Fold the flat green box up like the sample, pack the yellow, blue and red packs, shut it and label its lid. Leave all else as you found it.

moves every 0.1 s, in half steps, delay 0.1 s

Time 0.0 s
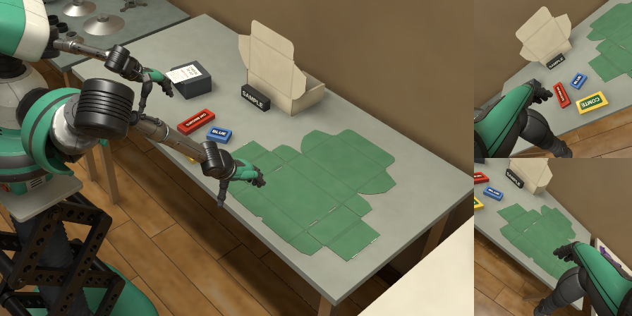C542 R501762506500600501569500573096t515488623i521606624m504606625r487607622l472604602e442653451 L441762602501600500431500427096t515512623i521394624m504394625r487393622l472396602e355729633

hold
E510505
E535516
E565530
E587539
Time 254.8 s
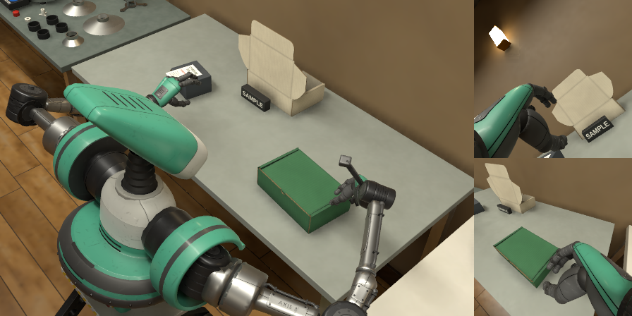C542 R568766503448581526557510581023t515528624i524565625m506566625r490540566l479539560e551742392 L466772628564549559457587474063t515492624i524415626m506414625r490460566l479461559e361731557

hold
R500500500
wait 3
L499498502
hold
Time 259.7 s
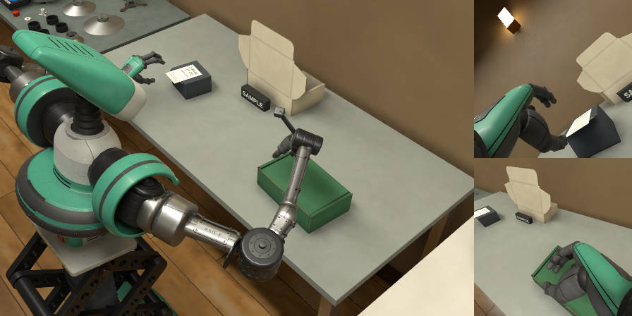C542 R533766549448581527558510581023t515528624i524565625m506566625r490540566l479539560e514742439 L433786676565549558457587475061t515491624i524415626m506415625r490460566l479461559e332735611

L524546515t500495500i500505500m500505500
L528540516500498500500t500496500i500505500m500505500
L530528517t500496500i500505500m500505500
L530514517t500496500i500505500m500505500
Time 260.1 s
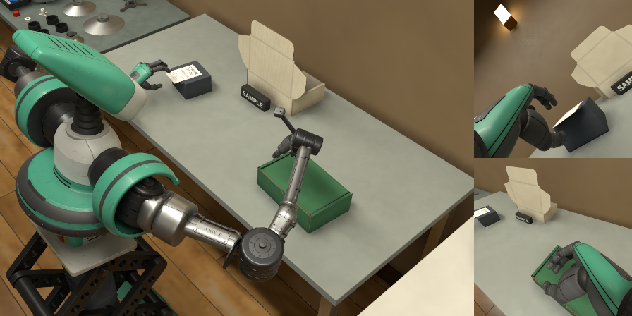C542 R533766549448581527558511581023t515528624i524565625m506566625r490540566l479539560e514742439 L438795679565549558457587474048t515485624i524422626m506422625r490460566l479461559e341740617

L528506516t500496500i500505500m500505500
L523500514t500496500i500506500m500505500
L516498508t500496500i500506500m500505500
L509498505t500496500i500506500m500505500
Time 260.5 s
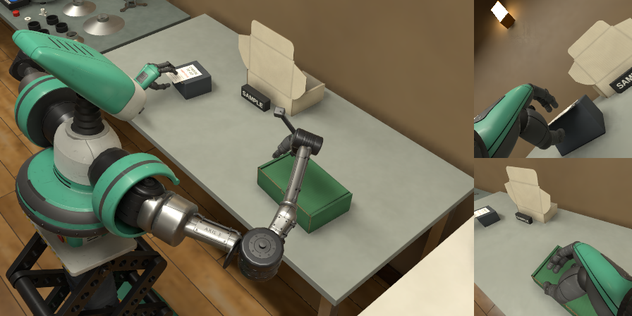C542 R533766549448581527558510581023t515528624i524565625m506566625r490540566l479539560e514742439 L444796683564549558457587474037t515480624i524429626m506428625r490460566l479461559e345742619

Lt500496500i500506500m500505500
Lt500496500i500506500m500505500
Lt500496500i500506500m500505500
Lt500495500i500506500m500505500
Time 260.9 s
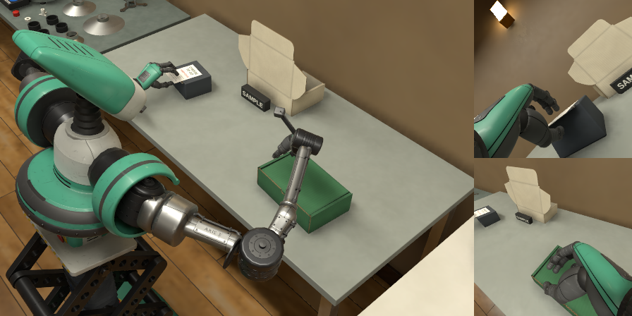C542 R533766549448581527558510581023t515528624i524565625m506566625r490540566l479539560e514742439 L445796683564549559457587474026t515476624i524436626m506434625r490460566l479461559e346742619

Lt500495500i500506500m500505500
Lt500495500i500506500m500505500
Lt500495500i500506500m500505500
Lt500495500i500506500m500505500
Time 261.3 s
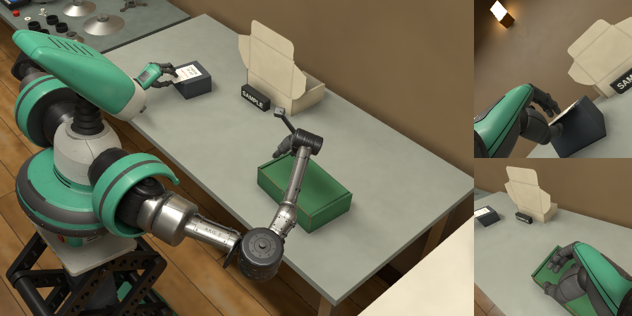C542 R533766549448581527558510581023t515528624i524565625m506566625r490540566l479539560e514742439 L445796683564549559457587474013t515470624i524443626m506441625r490460566l479461559e346742619

Lt500495500i500506500m500505500
Lt500495500m500505500
Lt500495500i499502499m500505500
Lt500498500i499504499m500501500
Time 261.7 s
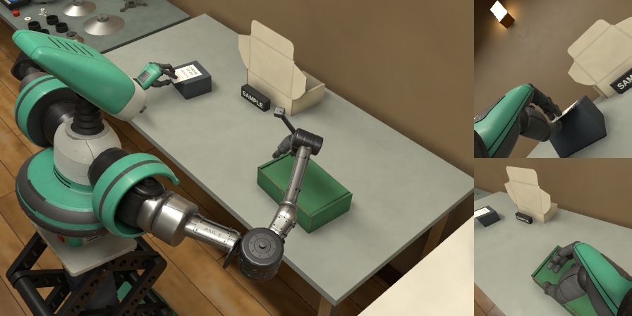C542 R533766549448581527558510581023t515528624i524565625m506566625r490540566l479539560e514742439 L445796683564549559457587474003t515465625i525448626m506447626r490460566l479461559e346742619

L500498500t500493497i498507497m500502498r500500499l500500499
L498486499t501487495i497510496m500504496r500500497l500500497
L494474498t502483493i497511495m500506496
L491470495t502486495i497511496r500500497
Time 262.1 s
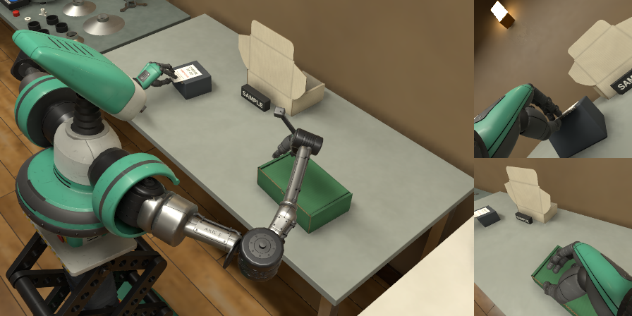C542 R533766549448581527558511581023t515528624i524565625m506566625r490540566l479539560e514742439 L445794683564549558457587474000t515462623i524449626m506449623r490460564l479461557e344741618

L488472493m499505498r500500497l501499498
L489474494l501499498
L491476495m499506497r500500497l501499498
L488474493i497508497r500500497l500500498
